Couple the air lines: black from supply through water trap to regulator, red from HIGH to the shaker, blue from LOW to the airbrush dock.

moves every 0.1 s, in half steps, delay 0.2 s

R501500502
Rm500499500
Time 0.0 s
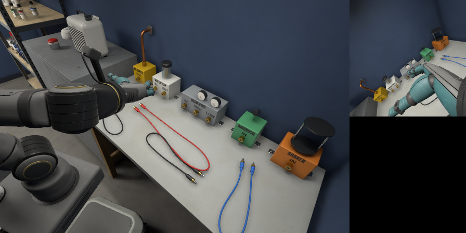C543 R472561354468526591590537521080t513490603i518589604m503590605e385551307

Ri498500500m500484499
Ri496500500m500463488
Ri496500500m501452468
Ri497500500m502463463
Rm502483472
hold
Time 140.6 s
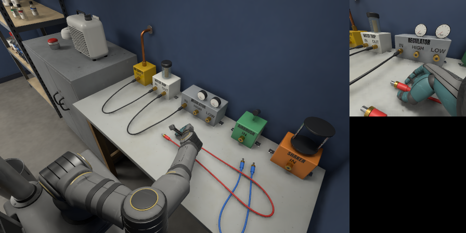C543 R508656395449574544565500576012t514522604i513557604m505536562e487597286

Rt500521492i498482492m500500497
Rt500513495i500489496
Rt500513496m500500497
R501498502t500513495
R501490502t500516495i500484494m500500497
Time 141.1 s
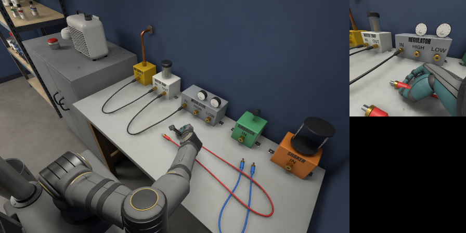C543 R508656395449574544565500576002t515529603i517550604m505537558e487598286

R500472500t500517494i501484494
R500452500t501514496i502487496m500500498
R500436500t500508498i501493498m500501498
R500428500t501505499i501495499e487474493
R500440500i501494498e488478495
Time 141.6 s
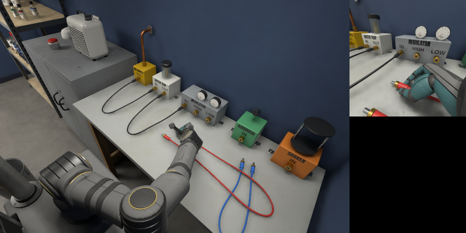C543 R508653395449574543565500576002t514528603i513550604m505537554e486595286

R500462500t501508498i501492498
hold
hold
hold
hold
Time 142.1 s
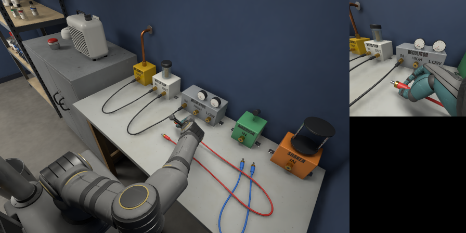C543 R508643395449574543565500576004t514528604i513551605m505538553e484591285

R504498503500516500500
R504498504502532499500
R504498507502544499500
R504498507504548498500
R504498509504548498500
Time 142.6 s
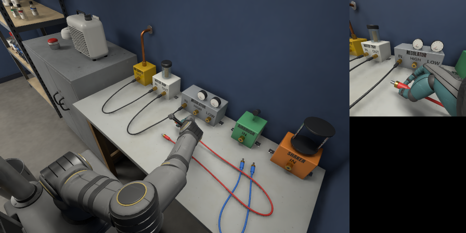C543 R508643396452574547570500572003t514528604i513551605m505537553e483587285

R504498509504550498500
R504500509504550498500
R504500507504550498500
R506498508504550498500
R506496508504550498500
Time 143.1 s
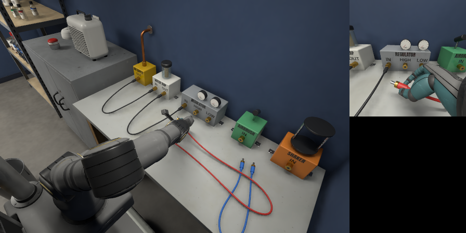C543 R509643398471573562590499544003t514528604i513551605m505537553e473566298

R507496510504550498500t500510497i502490496
R507496510504550498500t500512496i502487495
R506496508504552498500t501514495i503485494
R504498509504552498500t502516494i503484494
R504500509502550499500t502518493i503482493
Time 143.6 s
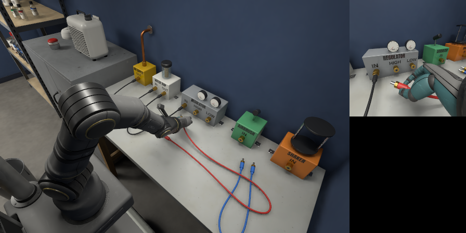C543 R511642400494571570599497511003t513528604i513550605m505538553e460554318

R503504510503550501500t502519493i502481492
R503508510503550501500t503517494i502483493
R504514512503550501500t503515495i502485494
R504520512503550501500t503508498i498492497
R506528513505550502500t504507498
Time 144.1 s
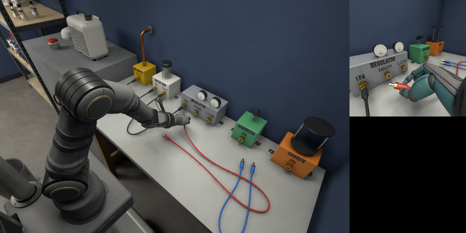C543 R513642403519569570597497476002t512529604i517550605m505538553e455554328

R513532521505542502500i498492497
R520532526503532501500i500493497
R518522522
R511512513500510500500
hold
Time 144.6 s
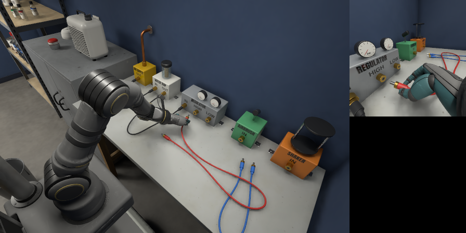C543 R515647406540567562585498447003t514528604i513550605m505538553e462560338

hold
hold
R508498512499506503500
R514498520498510505500
R519498524498510505500
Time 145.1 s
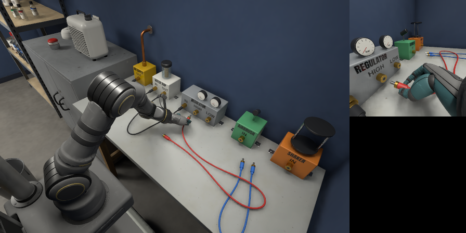C543 R517649407542567560583498444003t514528604i514551605m505538553e463562340

R517498521
hold
R507498505
hold
hold
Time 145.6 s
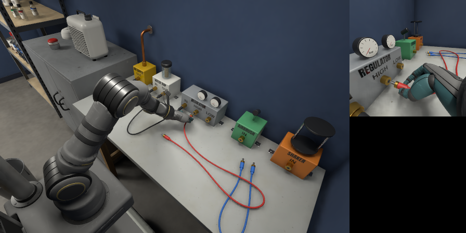C543 R520649411544569558580500440003t514528604i514551605m505538553e465565343

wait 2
R502500504498502501500
R504500507497504504500
R506500508
R508500507
R506502504500502500500
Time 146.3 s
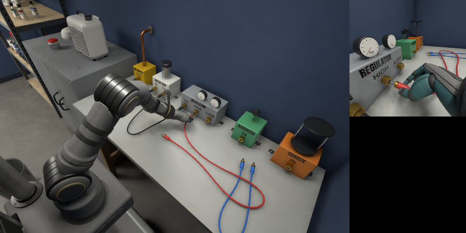C543 R520649412544570556579500439003t514528604i514551605m505538553e465565343

R507502501
R506504499
R506504499
R505506497
R504504498
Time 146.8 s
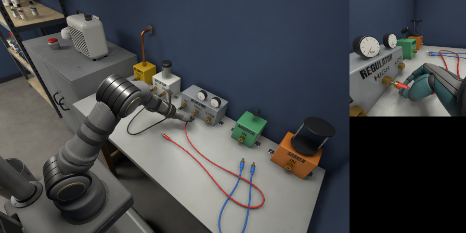C543 R521649413544570556578500438003t514528604i514551605m505538553e466566344

R503500501496504502500
R500494504492506506500
R498490505489510510500
R496488506487510511500
R497488508489510510500
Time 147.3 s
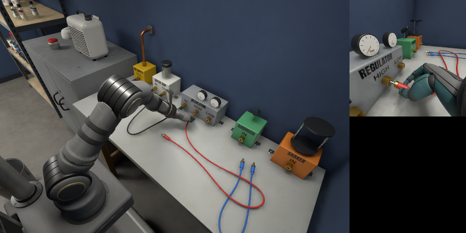C543 R522649413544572553577500436003t514528604i514551605m505538553e467567344

R498490510489508510500
R499492507
Rt502510497i501490497
Rt502512496i501487496
Rt502514495i502485494
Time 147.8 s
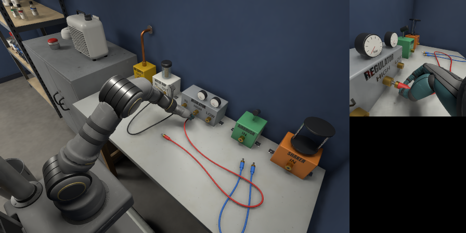C543 R521648414542579545573500432003t514528604i514551605m505538553e467568346

Rt503516494i503483493
Rt503517493i504482492
R502500504t504523490i505477489
R505500506t503524489i503475487
R506500513
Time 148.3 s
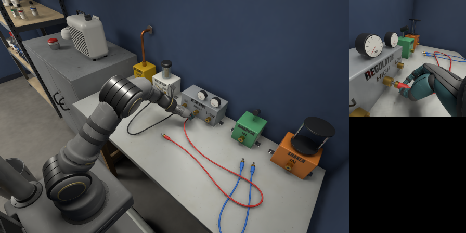C543 R521648414542579545573500432002t514529604i518550605m505537553e467568346

R509500513500500500500t505524489
R508500512i504476488
R507500510
hold
hold
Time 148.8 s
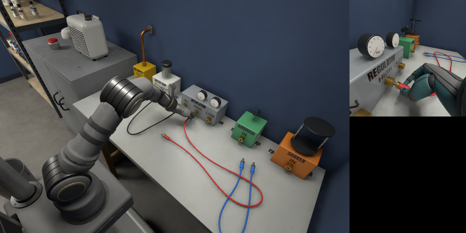C543 R522647415542579545573500431001t512530603i514550604m505537553e467569347

hold
R504500504
Rt504518493i503481492
R504500503t502506498i501493498
R500500500t500499500i499500500
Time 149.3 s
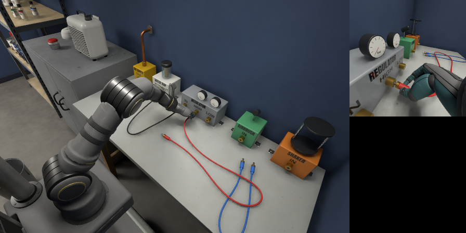C543 R522648415542579545573500432001t513530604i514550604m505537553e467569347

R493500490505496497500i499501500
R487502479506492495500t500498500i500501500
R487502478t500498500i500501500
Rt500493500i500504499m500500501
R497500495502498499500i499506500m500499505
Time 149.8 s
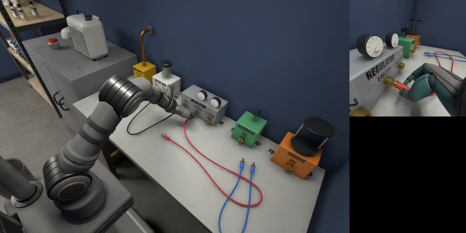C543 R521648414542577547575500433005t513528604i514553605m505537553e466568346

Ri499505500m500500506
R502500499t500497501i499502501m500500505
hold
Rt500498500i505502500m500496506
Rt500498500m500499510
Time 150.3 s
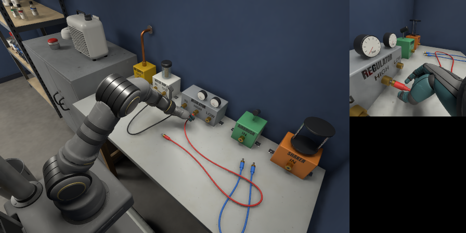C543 R520648413542576549575500434014t513521604i513558605m505537558e466566344

Rm499505514
Rm499507515
Rm499509514
Rm499512513
Rm500512512
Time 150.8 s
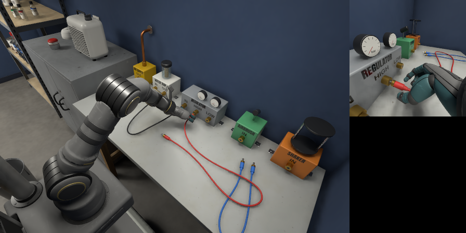C543 R520648412542576549575500434018t512519604i518560605m504540575e466566344

Rm500509510
Rm500506508
Rm500505507
Rm500505507
Rm500505506
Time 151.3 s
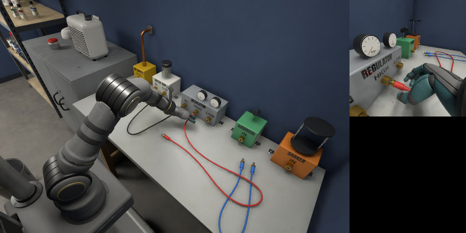C543 R520648412542576549575500434026t512519604i518560605m504554592e466566344

Rm500505506
Rm500505506
Rm500502502
Rm500502502
R502502499500502500500m500502502
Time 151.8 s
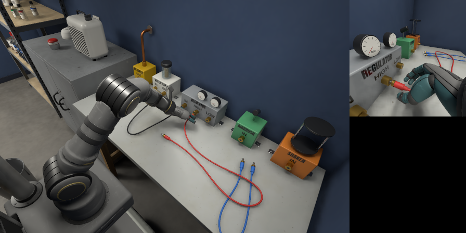C543 R520648412542576549575500434030t512519604i518560605m504562602e466566344

hold
Rm500502502
Rm500502501
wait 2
Rt501508501i501495501m499495501
Rt501510500i501493500m499493500
Rt501510500i501493499m499493499
